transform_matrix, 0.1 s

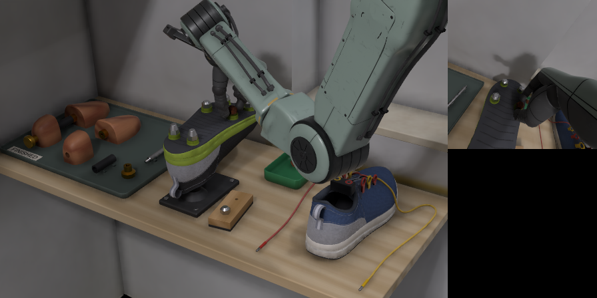R 563 -317 976, 16 -3 -99, -20 -98 -1, 13, tips 20 34 148, 20 79 150, 8 52 89, -14 48 79. Camera -183 850 1647, 48 -73 -49, -85 -53 -4
matrix: 0.967 -0.199 0.161 0.563 -0.198 -0.980 -0.026 -0.317 0.163 -0.007 -0.987 0.976; gripper: 0.013; thumb: 0.020 0.034 0.148; index: 0.020 0.079 0.150; middle: 0.008 0.052 0.089; ring: -0.014 0.048 0.079

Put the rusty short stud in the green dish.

matrix: 0.967 -0.197 0.160 0.564 -0.195 -0.980 -0.024 -0.317 0.161 -0.008 -0.987 0.976; gripper: 0.008; thumb: 0.020 0.037 0.148; index: 0.021 0.075 0.150
